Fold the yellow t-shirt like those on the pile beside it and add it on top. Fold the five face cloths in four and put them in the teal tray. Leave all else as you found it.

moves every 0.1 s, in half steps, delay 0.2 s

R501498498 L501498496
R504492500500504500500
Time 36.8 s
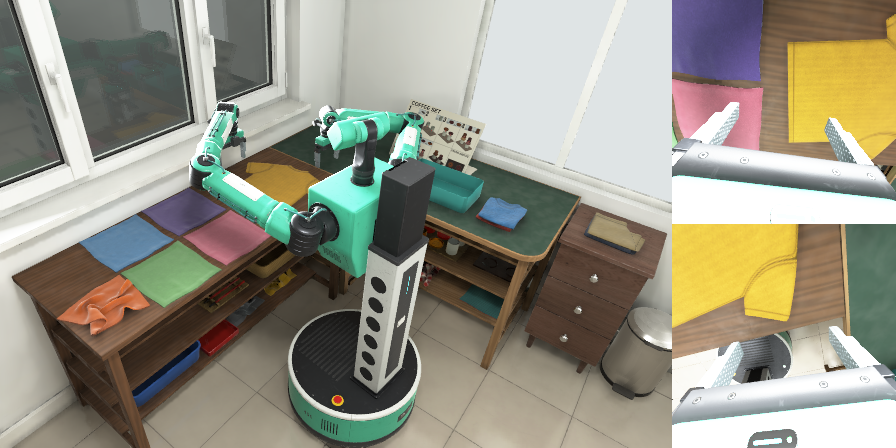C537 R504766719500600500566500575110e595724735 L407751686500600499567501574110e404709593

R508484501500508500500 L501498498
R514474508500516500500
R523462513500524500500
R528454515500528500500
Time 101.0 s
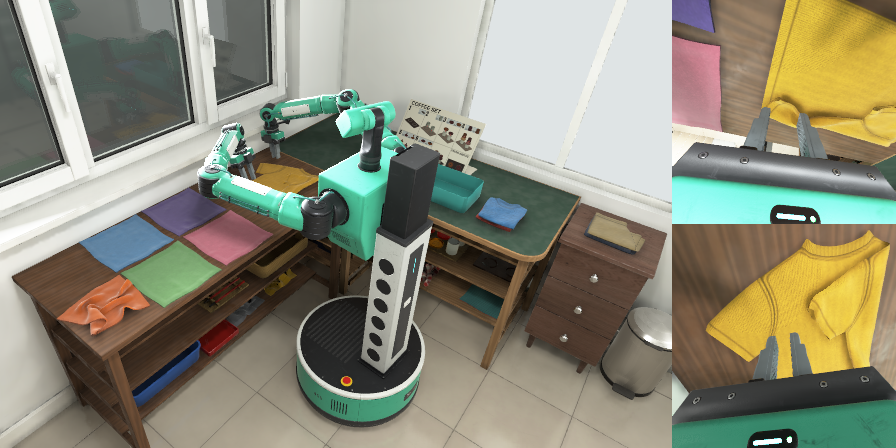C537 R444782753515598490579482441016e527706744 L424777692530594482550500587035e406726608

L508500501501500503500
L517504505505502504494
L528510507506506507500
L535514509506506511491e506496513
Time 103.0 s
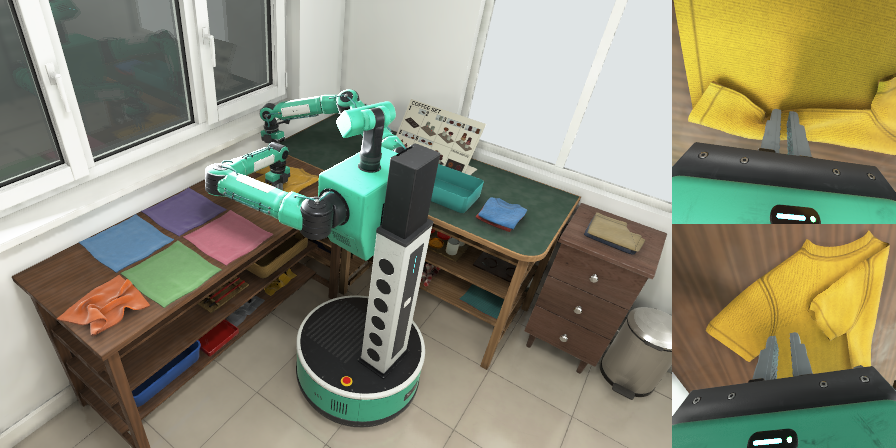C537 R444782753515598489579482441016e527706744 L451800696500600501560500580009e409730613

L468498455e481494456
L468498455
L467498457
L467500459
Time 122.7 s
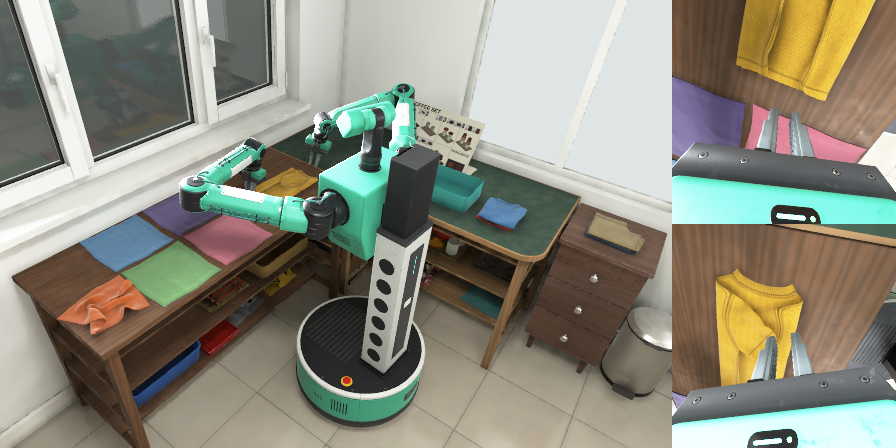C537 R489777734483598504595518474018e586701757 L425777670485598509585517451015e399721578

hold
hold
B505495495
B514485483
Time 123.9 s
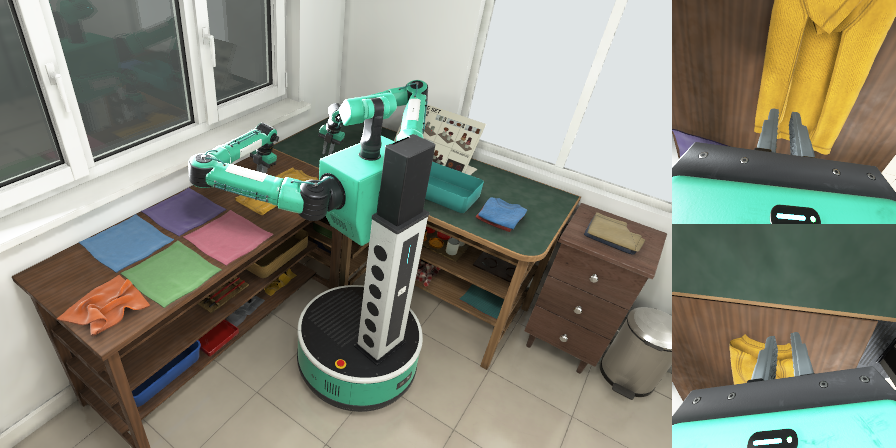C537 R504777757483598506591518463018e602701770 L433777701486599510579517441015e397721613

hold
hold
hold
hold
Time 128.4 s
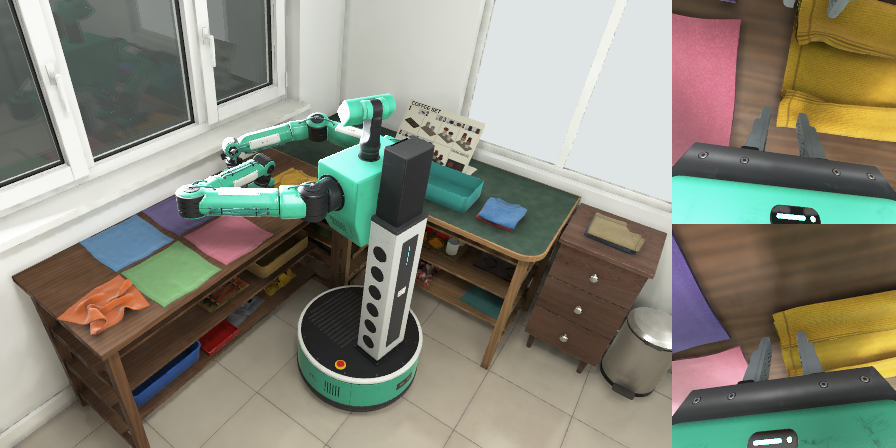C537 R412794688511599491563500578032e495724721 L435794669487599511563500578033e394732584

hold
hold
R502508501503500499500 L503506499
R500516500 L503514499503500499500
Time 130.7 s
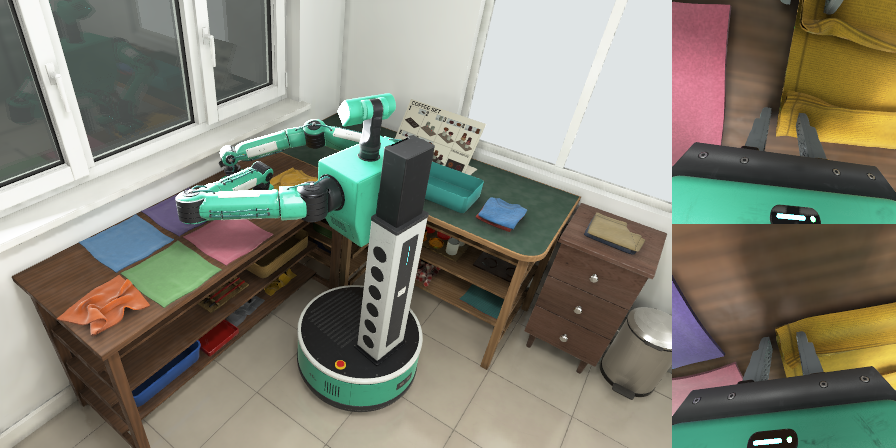C537 R411802687514599495562495578032e492729715 L435802669491599514563495578033e394736581

R503504499
L503504499
hold
R504504501499500502497 L502504501498500499497
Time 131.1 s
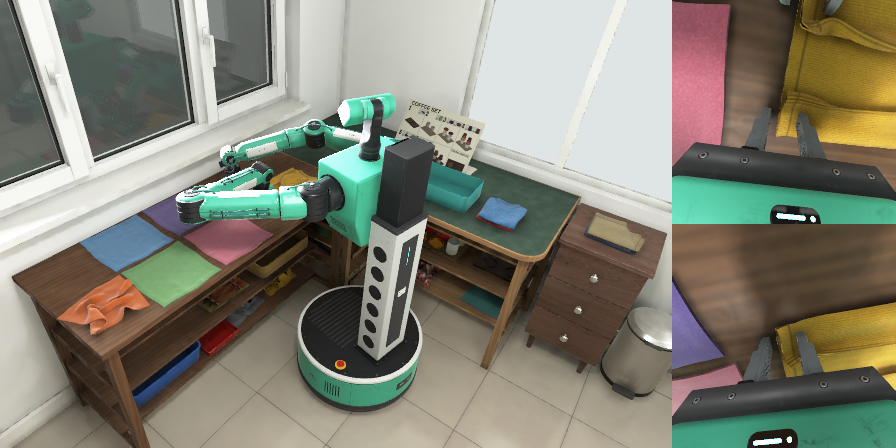C537 R411802687514599496562494578032e492729715 L435802669491599514563495578033e394736581

R506504502 L504504501
R506504502498500499495 L505504504499500502494
R507504505 L505504504
R507504505500500500495 L505504504500500500495
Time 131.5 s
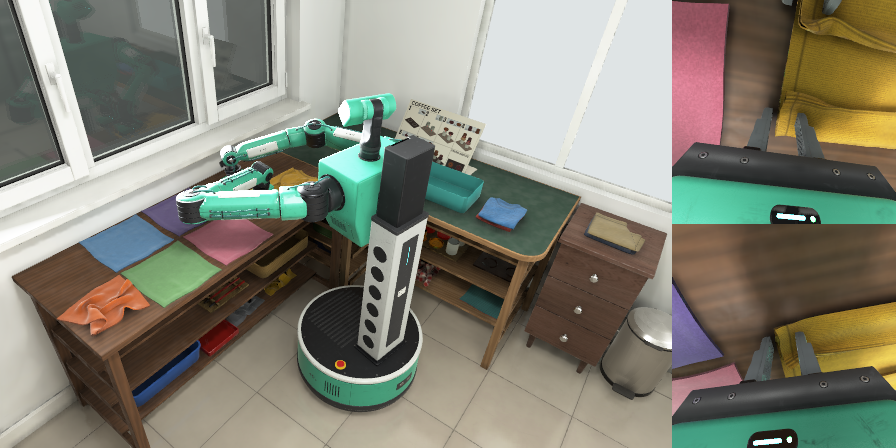C537 R411802688514599496562495578025e492729716 L435802670491599514563495578024e394736582

R507504505 L507504505
R507504505500500500495 L507504505498500499496
R508502507 L507504505
R508504507498500499496 L505506504499500502495
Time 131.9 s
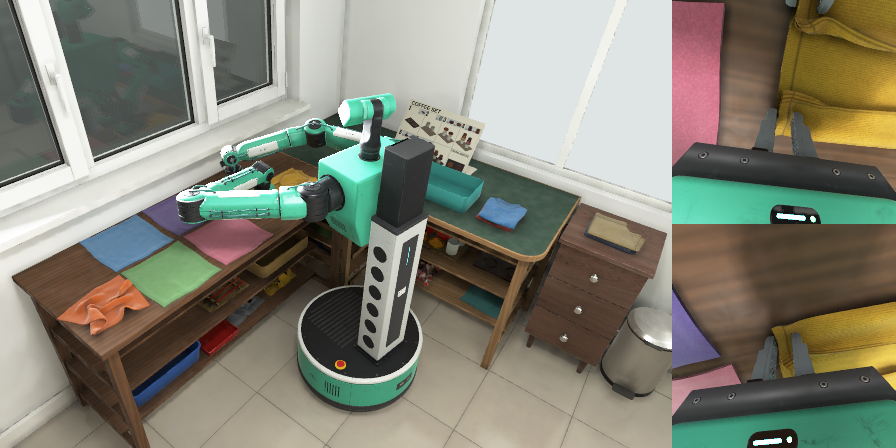C537 R412802688514599496562494578015e492729717 L436802670491599514563494578015e394736583

R509504506 L505504504
R507504505500500500497 L505504504500498500497
R507504505 L507504505
R507504505500500500495 L507504505498500499495
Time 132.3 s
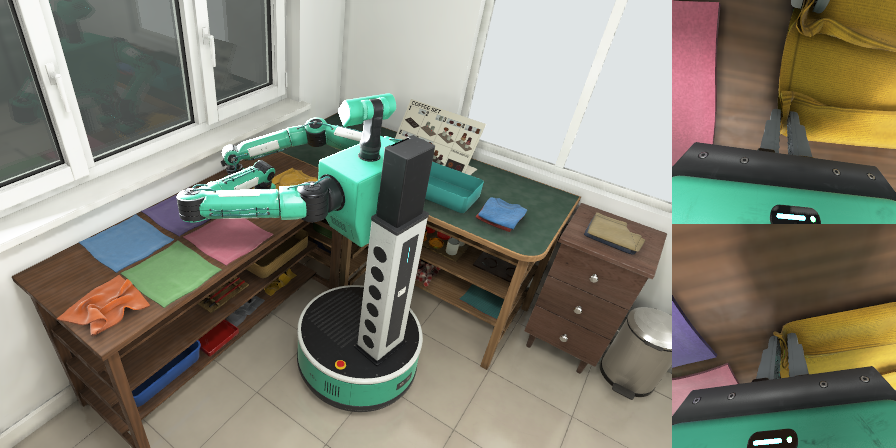C537 R413802689514599496562494578006e493728718 L437802671491598514562495578005e394736585

R507504505
R507504505 L505506504
L504504501
hold
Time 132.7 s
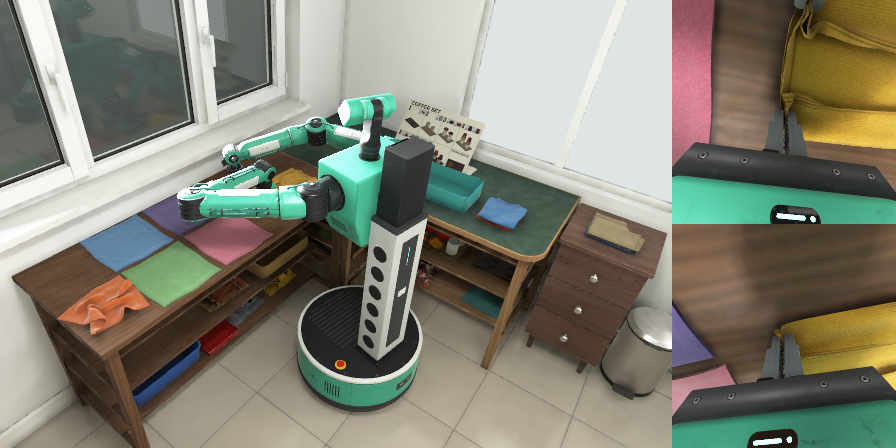C537 R413802690514599496562495578003e493728719 L437802672491599514562495578003e394736586

hold
R505492504 L504494501
R506480507 L505482504
R509462510 L510464508
R511446511 L513448510
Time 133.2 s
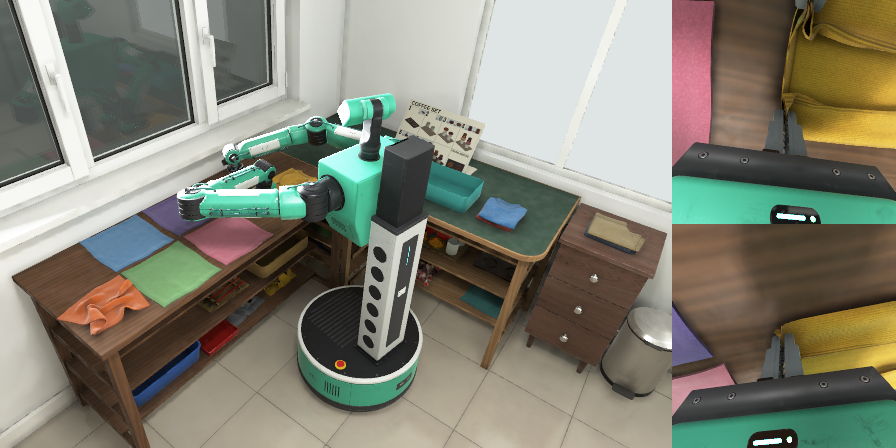C537 R414800691514599496562494578003e494727720 L438800673491599514562495578003e394736587

R514440514497502501500 L516442513499500502500
R518442520 L519442518
R521442523497500501500 L520444525497500501500
R524444527497500503500 L521446528497500503500
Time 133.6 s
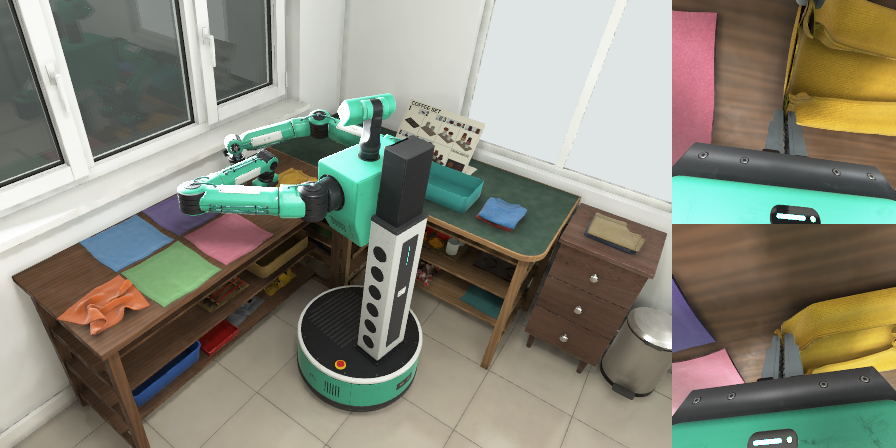C537 R416789694514599495563496578003e497720725 L441788675490599514562495578003e393731591

R527446530495500502500 L527448530496500505500e504466555
R530450533495500502500 L530450533494500504500e506462560
R532454534497500503500 L529454535495500502500
R531458536497500503500 L530460538497500503500
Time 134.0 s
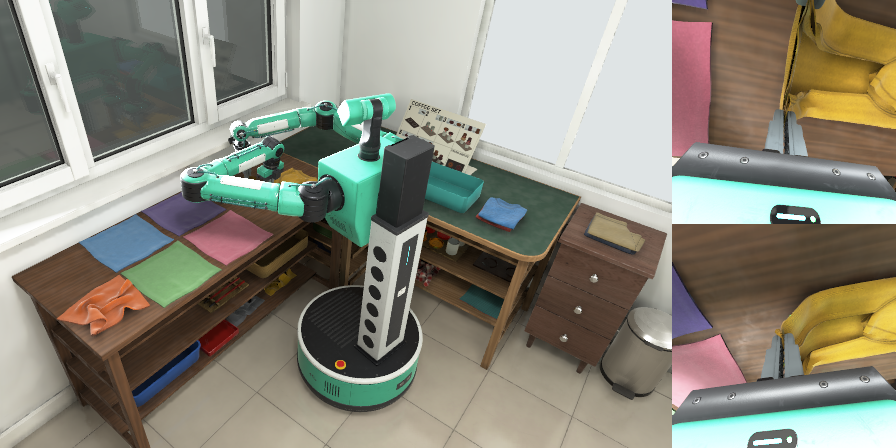C537 R422776701511599491563500578003e504713734 L446776683488599510563500578003e395723603

R534462539495500502500 L534464539497500503500
R537466542494500504500 L537464542496500505500
R538470545496500505500 L538470545494500504500
R538476545497500503500 L538478545494500504500
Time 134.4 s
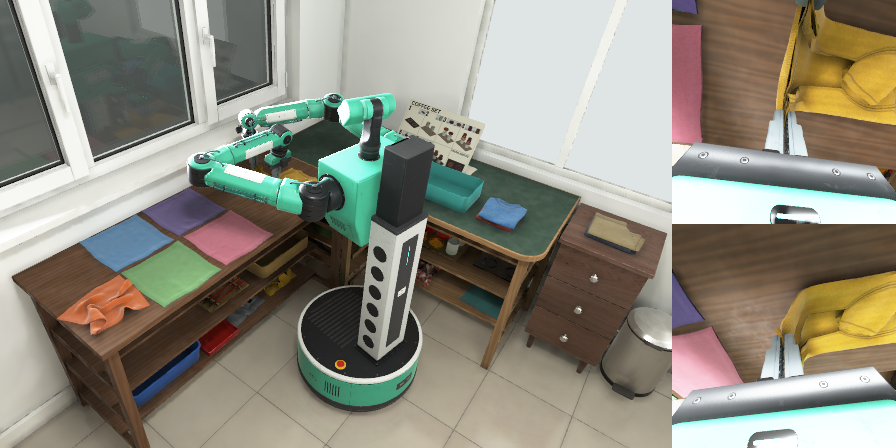C537 R428769709509599488562503578003e513709743 L452769691486599507563503578003e398717618

R540484546494500504500e545494539 L538484545496500505500
R540488546494500504500 L539488548496500505500e533482569
R542490547494500504500 L541492548494500504500e537484570
R541492548493500506500 L539494548493500506500e539486569
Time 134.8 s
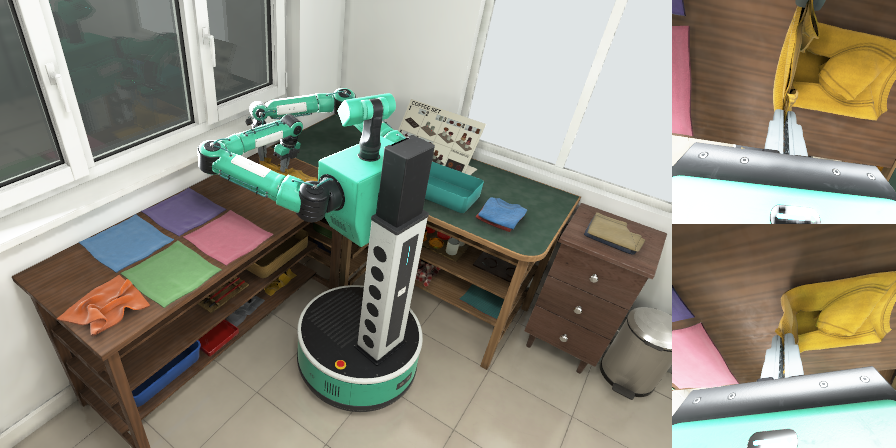C537 R436766719506599485562508578003e524707752 L461766701483598503562508578003e405713633

R541500548491500505500 L539500548493500506500
R539506548491500505500 L539504548493500506500
R538514545493500506500 L538512545493500506500
R538520545493500506500 L536520544493500506500
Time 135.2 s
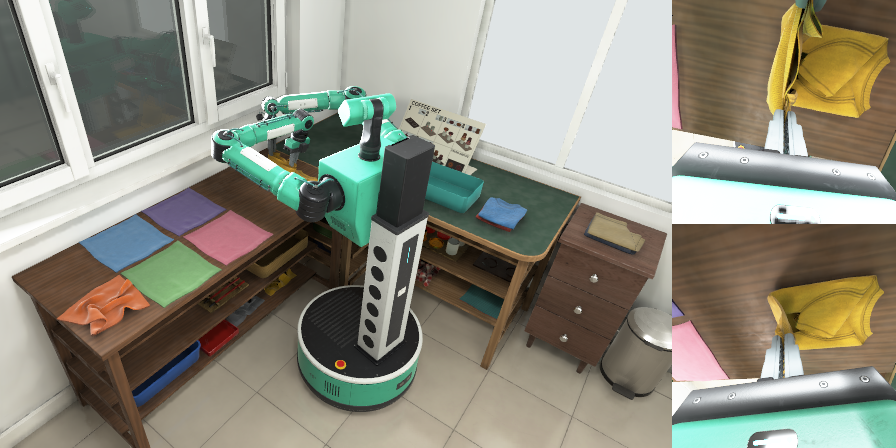C537 R446766731501598479562516577003e535709761 L470766713478598497562516577003e414711648

R537524542493500506500 L535524542493500506500
R534526539491500505500 L533526541493500506500
R533530537491500505500 L532532538493500506500
R531534536493500506500 L531536536493500506500
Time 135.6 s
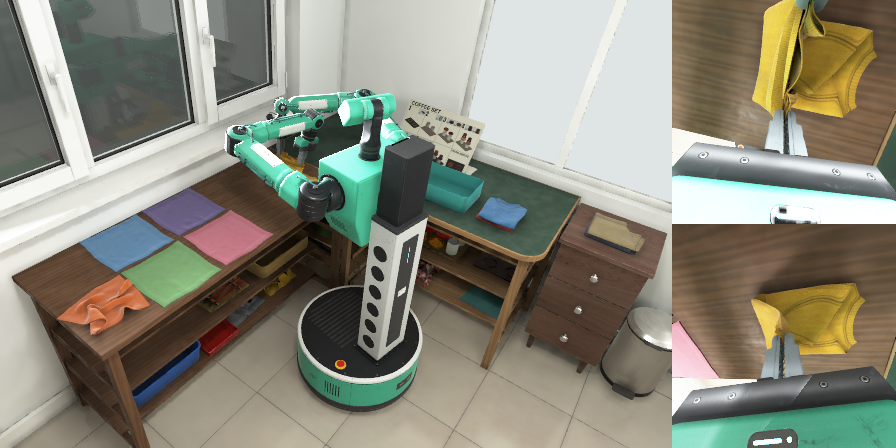C537 R453771740498597474561522576003e547714768 L477771721474596492561522576003e424713660

R530542533493500506500e536532518 L530540533493500506500
R526544532491502505500e535532516 L527544530493500508500
R525546529491502505500e535534514 L523546528493502506500
R522546526493500508500 L520548525493502506500e544524535
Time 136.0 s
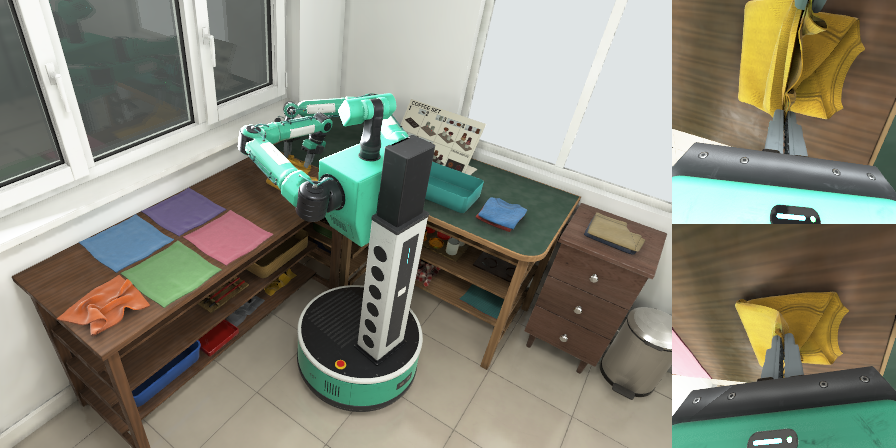C537 R459780748493595468560529574003e556721772 L483780729470594487559530575003e434718670

R518546520493500506500 L518546520493500506500
R515544517493500506500 L517542517493500506500
R511534511 L511534511
R508522507499500504500 L507522505499500502500
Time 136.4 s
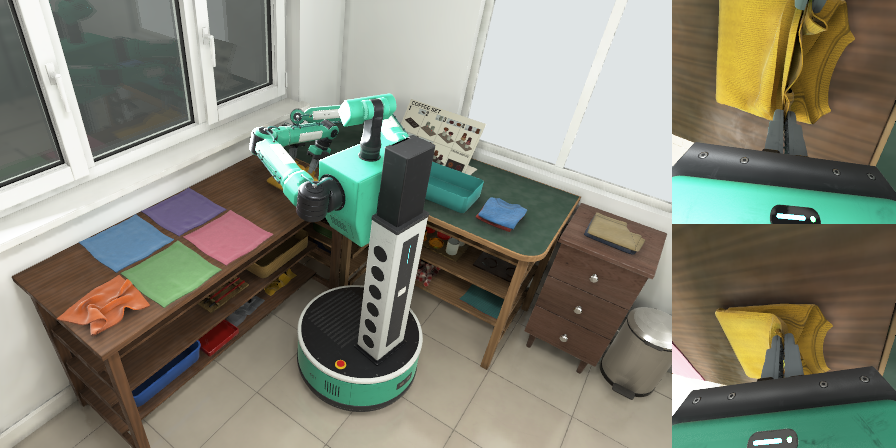C537 R463790753489592463558536573003e562728775 L488790735465592482558536573003e444723677

R502508501499500502500 L502510501499500502500
R501502498
hold
hold
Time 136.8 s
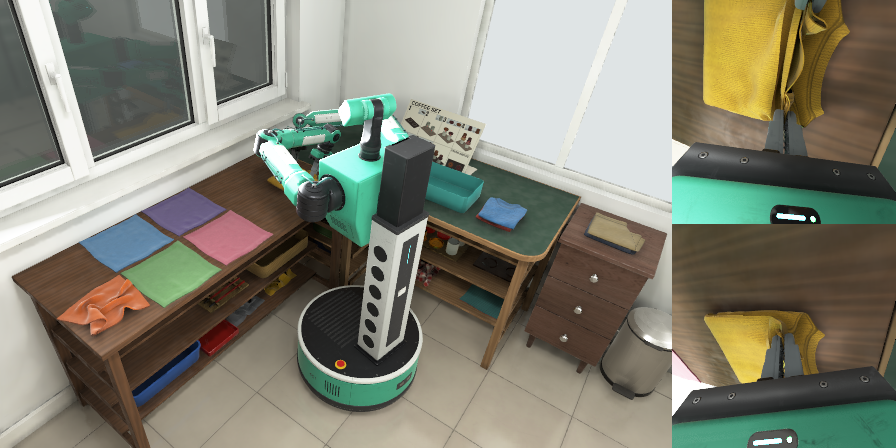C537 R464794754488592462558538572003e564731775 L488794736464591481558538572003e446725678

hold
hold
R500498496
R498498495 L498498495
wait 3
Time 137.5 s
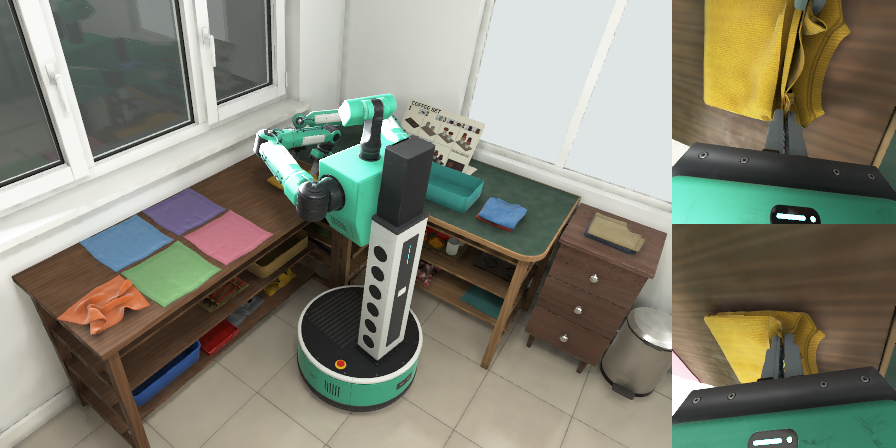C537 R464794754488592462558538572003e564731775 L488794735464591481558538572003e445725678

R499502497 L501502498497500501500
R499506497497500501500 L501506498
R501510498497500503500 L501510498497500501500
R501508498 L501510498497500501500
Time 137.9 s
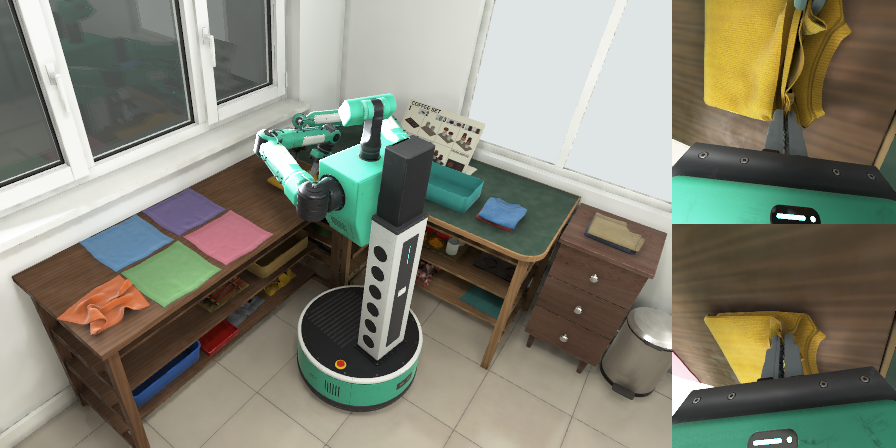C537 R464795754488591461558538572003e564731775 L488794735464591480558539572003e446726679

R500508496499500502500 L501510498497500503500
R500508496497500501500 L501508496
hold
R501500498 L499500497
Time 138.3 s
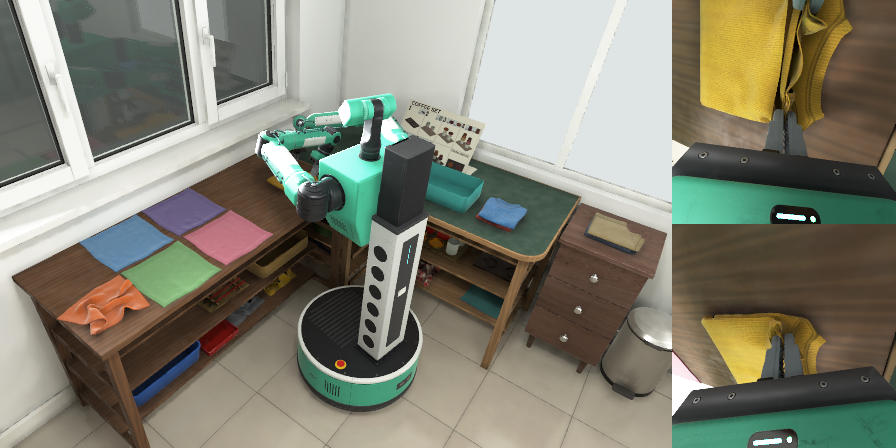C537 R464797753486591460557540571003e564733775 L488797736463590478557541571003e447727680

hold
hold
R504498501502500501510 L504500501500498500510
R509498506502500501519 L507498505502498501519
R514496514505500498500 L513496511506500496500
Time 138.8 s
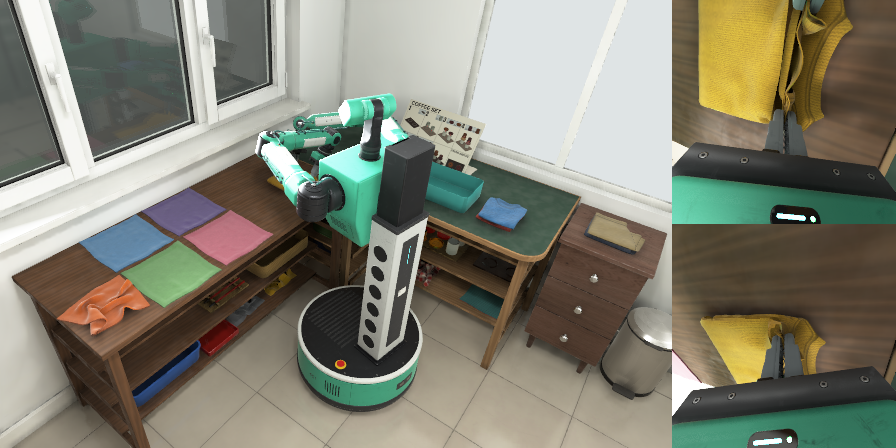C537 R464797754486591460557540572022e565733775 L489797736463590478557541572022e448728680

R516494519511500494506 L517492517512500492506
R513490516515500489500 L515490517515500489500
R511486511516500487505 L512488513516500487505
R509486506517500485500 L505488509518500486500e474494485
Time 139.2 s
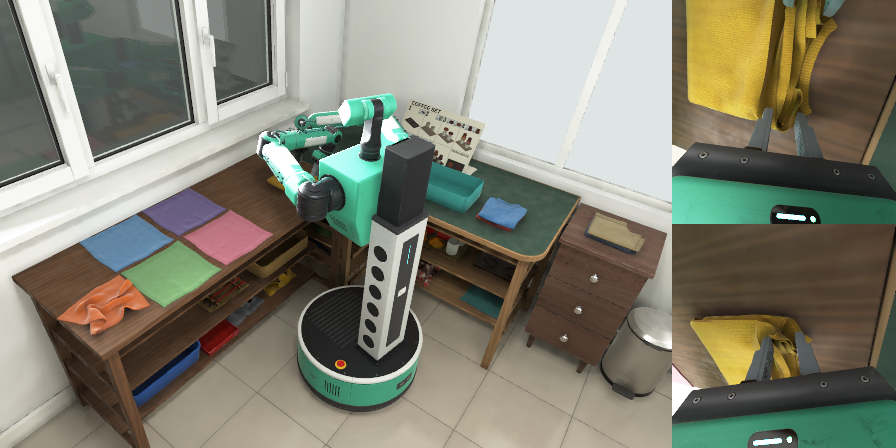C537 R467796758490594466559533574028e565731775 L492796739468593485559533574028e447728680

R507488505518500486506 L504486506518500486506
R505486504518500486500 L505486504518500486500
R505486504518500486504e469470490 L505488504518500486504
R503486503516500487500 L503486503516500487500
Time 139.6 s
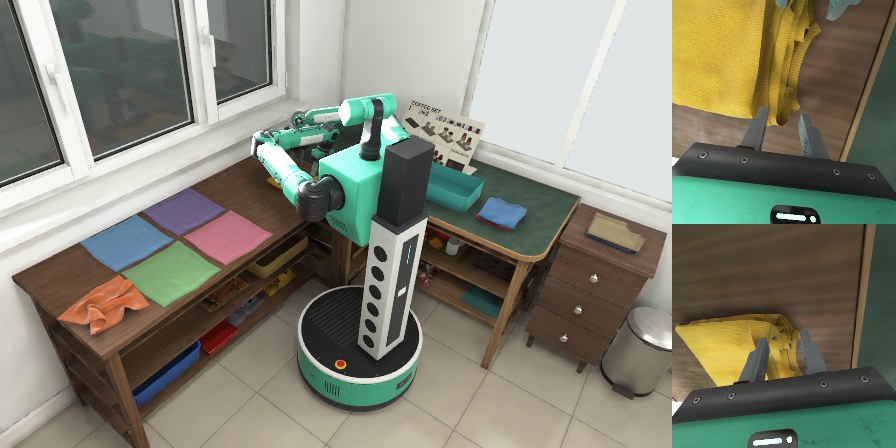C537 R469794759500598479561516577039e561725774 L493794741478597497561516577039e441727676

R504486501516500487500 L502486501515500489500
R504490501513500490500 L504490501512500492500
R503492499509500495500 L502492501507500494500
R501496498503500497500 L503496499503500497500
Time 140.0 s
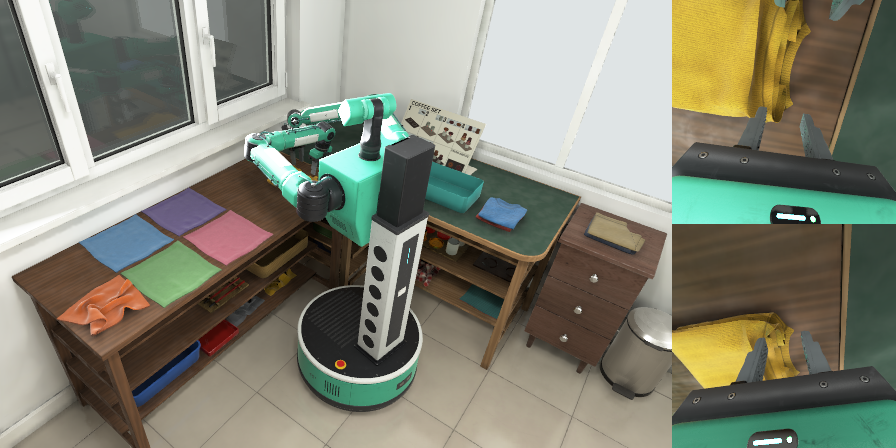C537 R469791760509599490562502578043e556719772 L494791742486599508562502578043e435727672

hold
L499498497
hold
R501498496500500500503 L499498497500500500503
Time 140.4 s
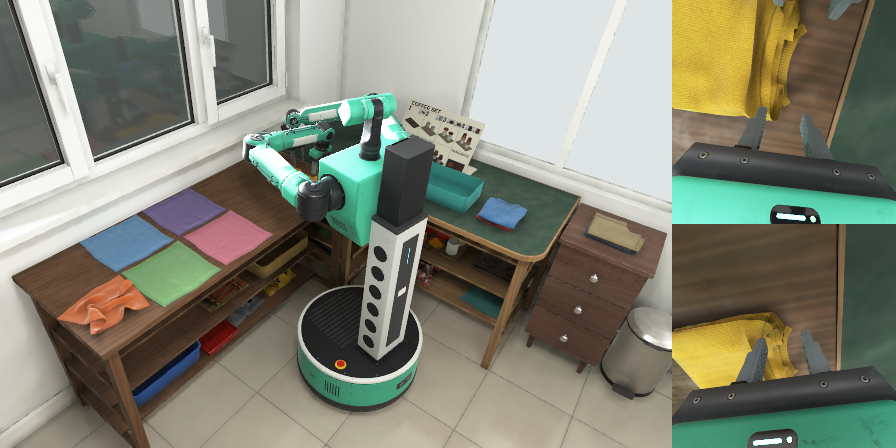C537 R469791761511599491562500578043e556719772 L494791743488599509562500578043e435727672

R501502496499500502500 L499504497
R500510496497500503503 L499510497497500501500
R500518494494500504500 L498518495494500504500
R499524491493500506500 L498524495493500506504
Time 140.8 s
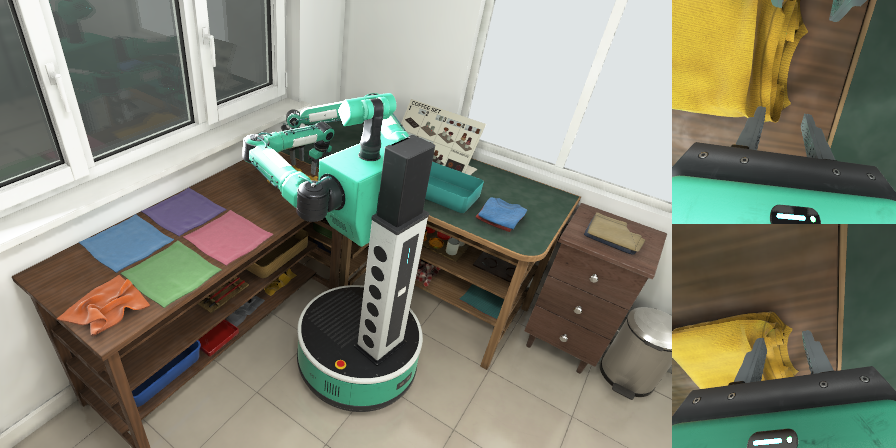C537 R469792760510599490562502578049e556720772 L494792743487599509562501578046e435728672

R499526491493500506500 L498526495493500506500
R499524491493500506503 L496524494493502506500
R501518492 L495520496
R500512494497500503500 L497512497497500503500
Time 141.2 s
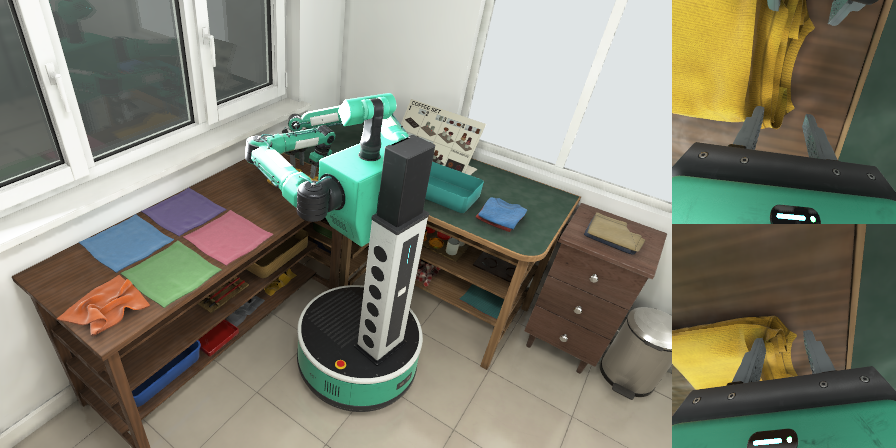C537 R469799759505599484562509578052e558724773 L493799742482598503562509578050e437731674

hold
L501500498
hold
hold
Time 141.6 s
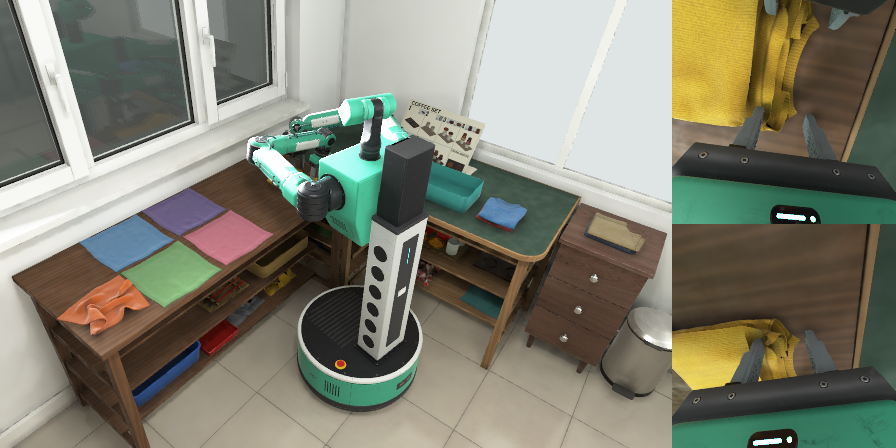C537 R469800758504599483562511578052e559726773 L492800742481598502562510578050e438731674

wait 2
R501500498 L501500498
R501504498 L501502498
R501506498 L501504498
R501504498 L499504497
R501504498 L500504496
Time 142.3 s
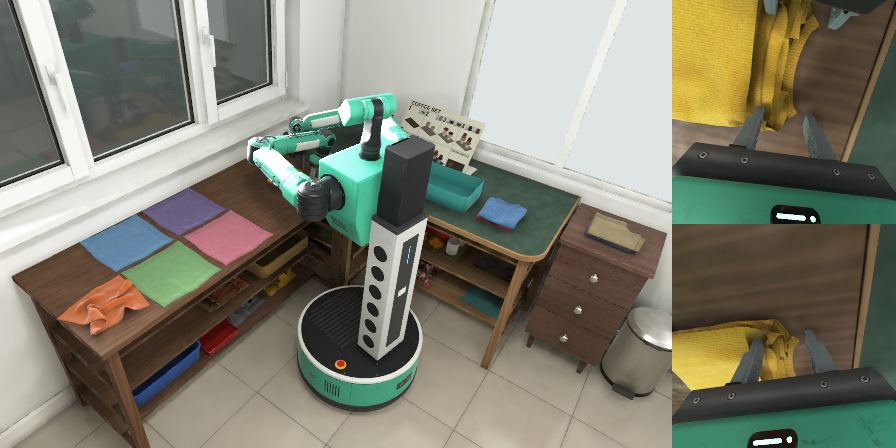C537 R469801758504599483562511578052e559726774 L493801742481598502562510578050e438732674

R501504498 L499506497
R501504498 L501504498
hold
R501504498
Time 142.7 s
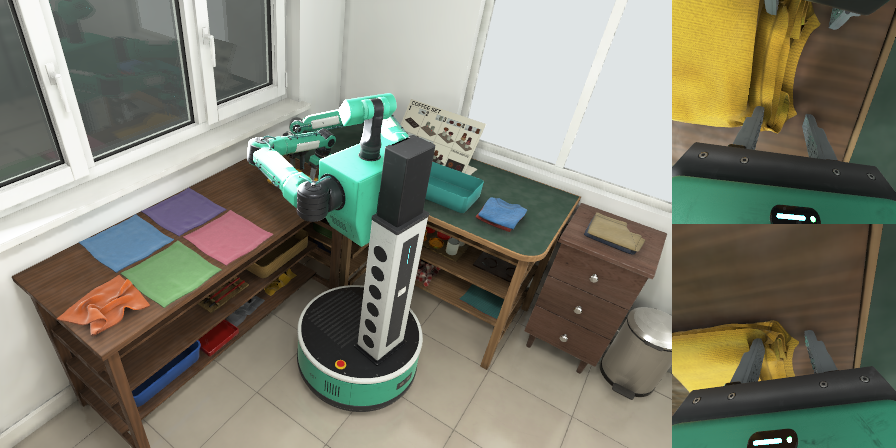C537 R469801758504599483562511578052e559727774 L493801742481598502562511578050e438732675

R500504496501500498495 L499504497501500498495
L498504495
R498504495501500498494 L498504495502500501495
R498504493 L496504494
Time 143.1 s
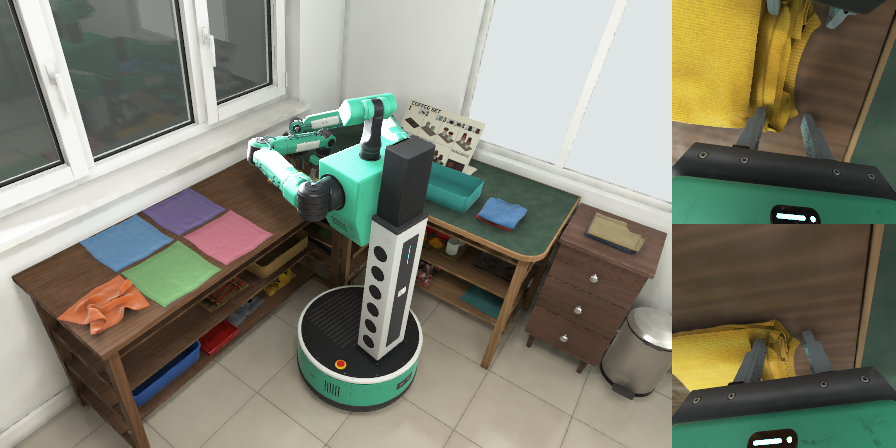C537 R469801758504598483562511578042e558727773 L492801741481598501562511578041e438732674

R497506492500500500495 L496504494501500498495
R497504492 L497504492
R497504492503500499495 L497506492501500498495
R497506492 L495504491
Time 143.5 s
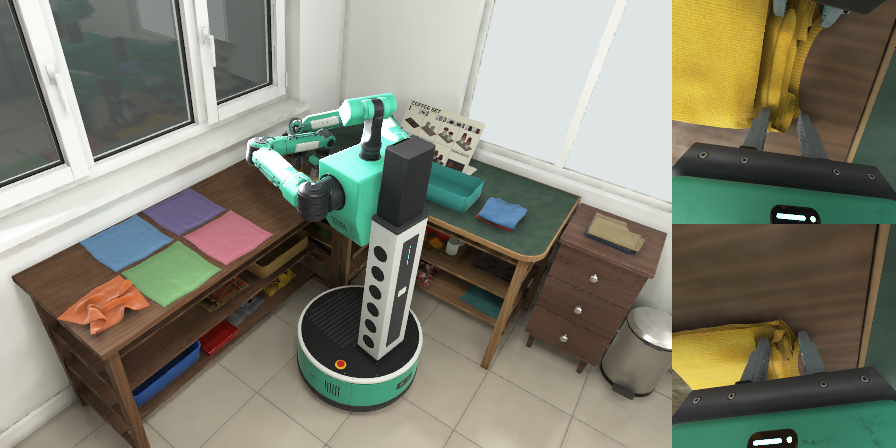C537 R469801757504598483562511578036e558727773 L492801741482598502562510578036e437732674

R497506492501500498495 L494504493500500500495
R495504491 L494506493
R497506492501500498495 L494506493500500500495
R497506490 L495504491
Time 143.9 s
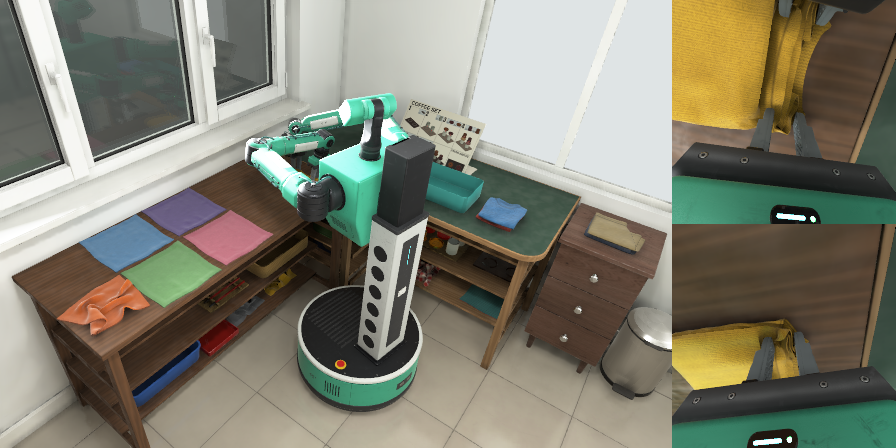C537 R468801756504599483562511578026e557727773 L491801740481598502562511578026e436732673

R497506492500500500495 L495504491501500498495
R495504491 L495504491
R497506492501500498494 L496506494500500500495
R497506490 L495506491
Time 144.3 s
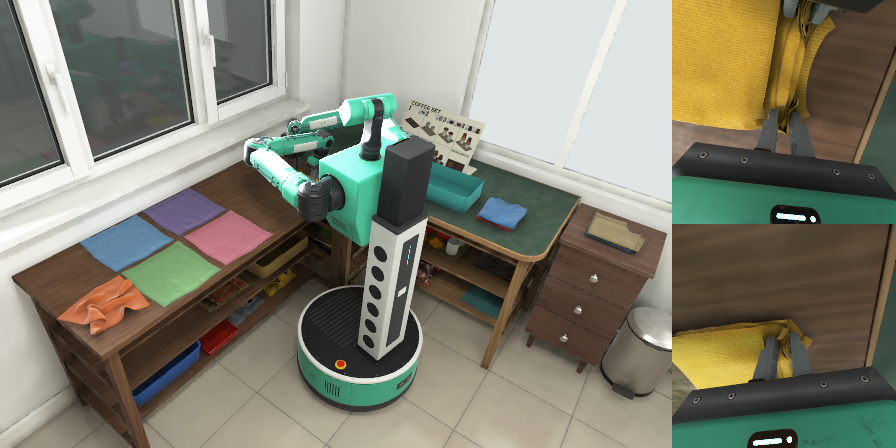C537 R467801755504599483562511578016e556727773 L490801739482598502562510578016e435732672

R497506492500500500497 L495504491502500501497
R495506491 L495504491
R497504492 L494506493500498500495
R497504490 L494506493
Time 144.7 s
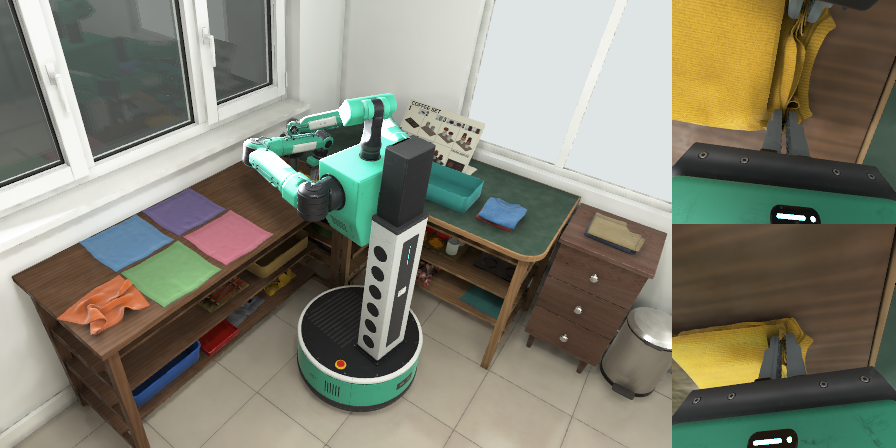C537 R466801754504599483562511578007e555727773 L489801738481598502562510578004e434732671

L496504494
R498506493
L498504495
hold
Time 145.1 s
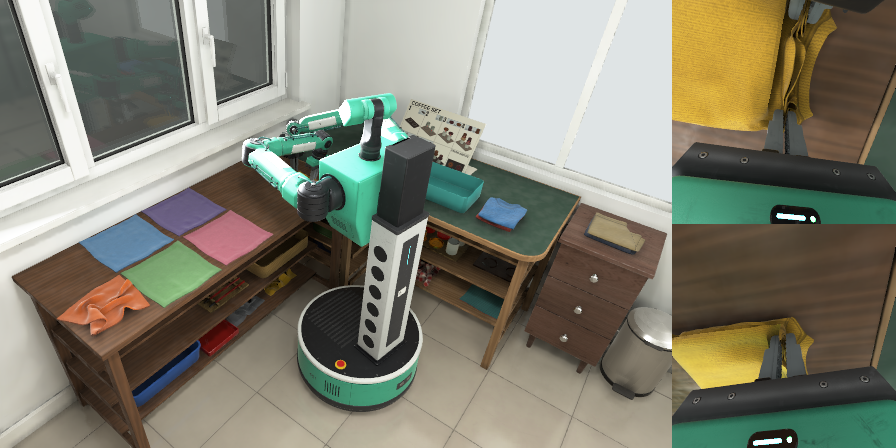C537 R466801754504599484562511578007e555727772 L489801737481598502562510578004e434732671

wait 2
R503500499499500497510 L502502501498500499513
R508496507499500497511 L508498507498502499514
R518494520 L518496520
R526490527503500499500 L525492529503500499500
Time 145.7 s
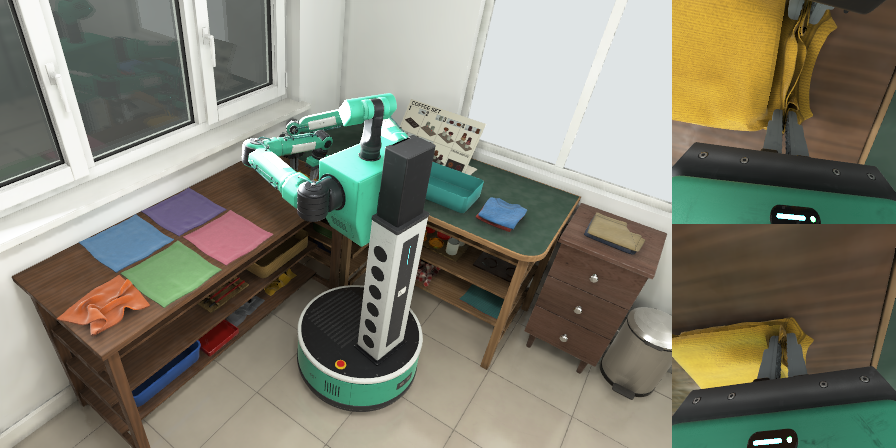C537 R466801754505598483562510578018e555727773 L489801738482598501562511578018e435732672

R525480525506500496500 L524482527506500496500
R515470517510500491503 L515472517510500491503
R506466507512500492500 L505466504512500492500
R499466497509500493500 L499466497511500494500
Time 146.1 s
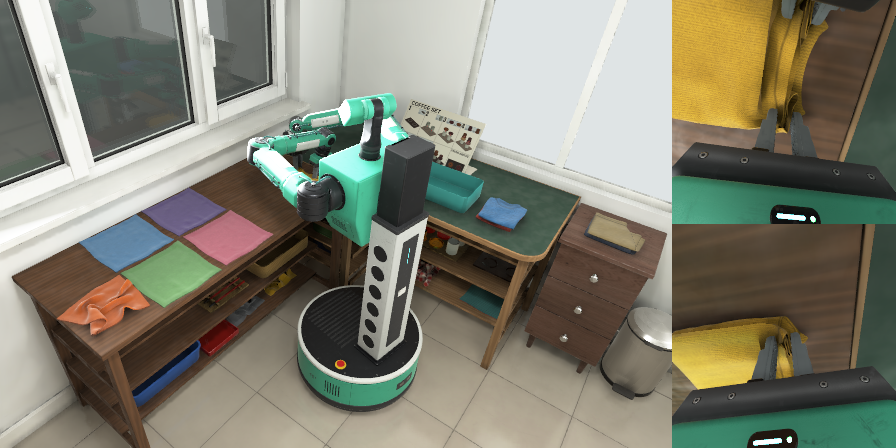C537 R471798760507599486562507578021e558724773 L494798744484599504563508578021e438732674

R492470488506500496500 L492470488506500496500
R485476479503500497504 L485476477503500499504
R477480472 L478480468e469486475
R471482465 L473482459e466488472
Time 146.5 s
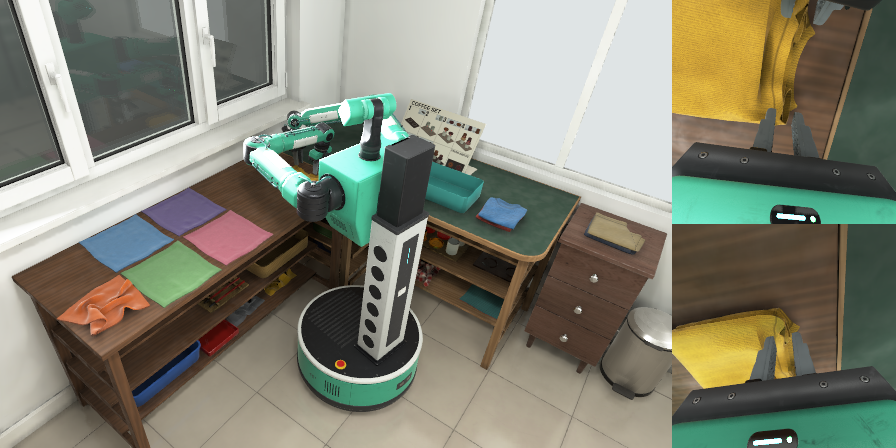C537 R470792759511599491562500578025e555720772 L493792743488599510563500578025e433729671

R469484460 L469484453e460492465
R467486459500500500504 L465486452498500499504e461490463
R465488458e460494482 L465488452
R466492456e458496481 L465492452
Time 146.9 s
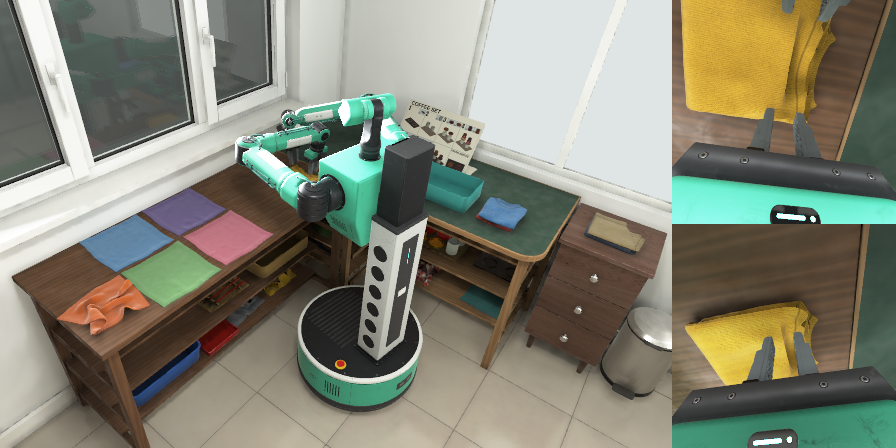C537 R463788752512599492562499578029e548719769 L487788734488599510563500578029e425726663

R467494459e460502482 L468494455
R470498462500500500504e460506482 L470498460500500500504
R472500463e464504482 L473500464
R472500463e464506482 L473502464
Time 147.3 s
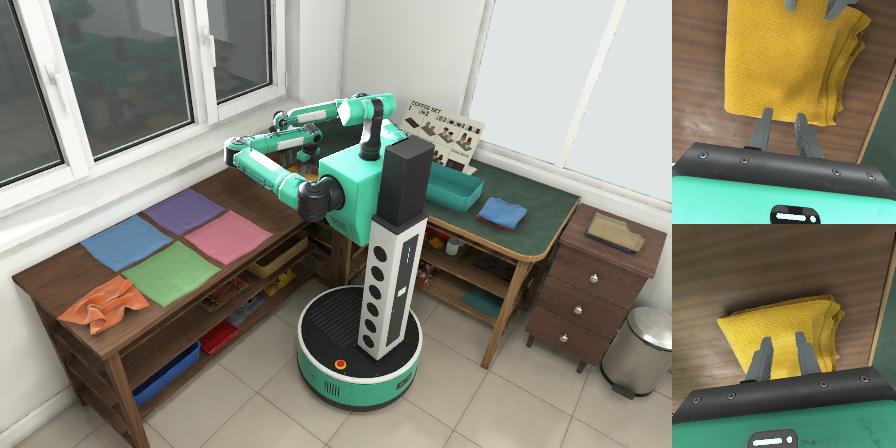C537 R456787743512599492562499578033e540718765 L479787725488599510563500578033e417725655

R473504464e464510482 L473504464
R473506464499500502505e469504481 L473506464500498500504
R473510464e465510480 L473510464
R471508465500500500500e464510477 L475510466500500500500
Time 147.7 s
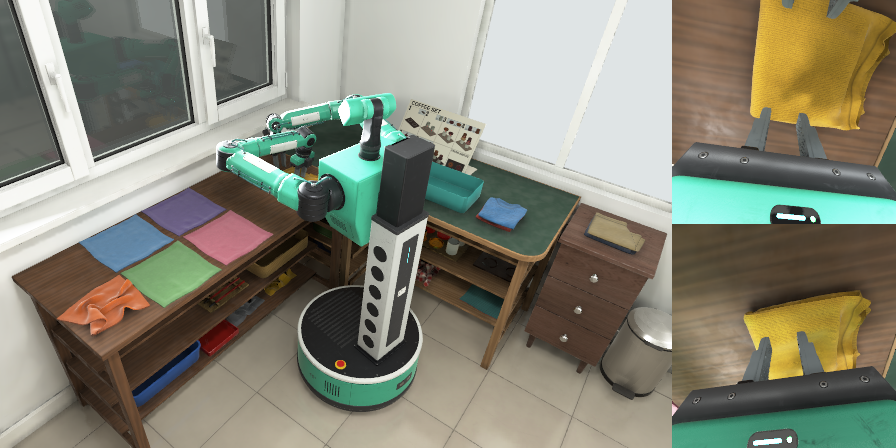C537 R450788736512599492562499578038e533718761 L473788717488599510563500578037e411725647

R473512464 L476510469
R476512467 L477512472500500500503
R484510476 L484510476
R489506485500500500503 L491508486
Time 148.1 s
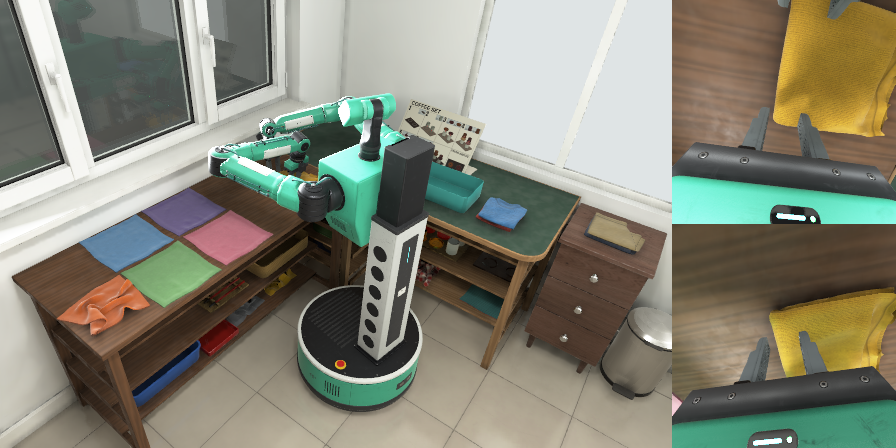C537 R444790728512599491562499578038e525720757 L467790710488599510563499578040e406727640

R497502492 L497502492
hold
hold
hold
